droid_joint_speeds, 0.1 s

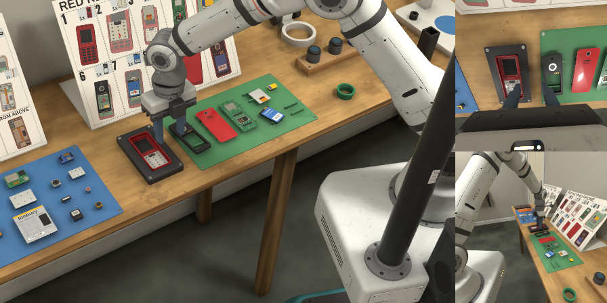R joints -61 39 94 2 50 38, 336 500 856, -4 -2 -100, 37 -93 0, 43. Torso joints 442. Camera -704 681 1886, 67 -20 -72, -23 -97 6

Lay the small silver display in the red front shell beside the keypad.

[0.45, -0.11, 0.23, 0.15, 0.07, -0.60, 0.61, 0.000]
